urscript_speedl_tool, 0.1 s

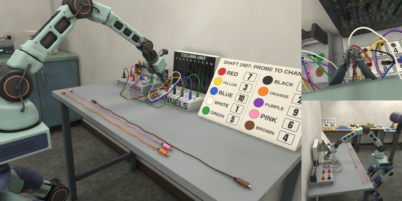R 98 320 1238, 45 77 46, 72 0 -70, 12. Base. Camera 402, 1 33 95, 100 -3 0

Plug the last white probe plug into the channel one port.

speedl(in_tool([0.013, 0.000, -0.016, 0.00, 0.00, 0.00]), a=5)
rq_move(255)
set_base([0.000, 0.000, 0.00])
